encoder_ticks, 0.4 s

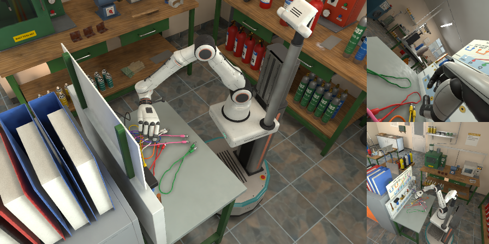R joints 22 32 105 -80 -97 57, 608 43 142, 31 49 -81, -2 86 51, 11, tips 25 44 155, 25 90 157, 9 62 105, -14 57 94, -30 56 84. Torso joints 540. Base. Camera 831 953 1409, -26 -58 -77, -92 39 1
2301,2407,3238,1140,942,2693,11,25,44,155,25,90,157,9,62,105,-14,57,94,-30,56,84,540,0,0,2048

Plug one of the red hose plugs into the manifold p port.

2252,2436,3138,1008,898,2745,11,24,43,155,25,90,157,9,62,105,-14,57,93,-30,56,84,540,0,0,2048
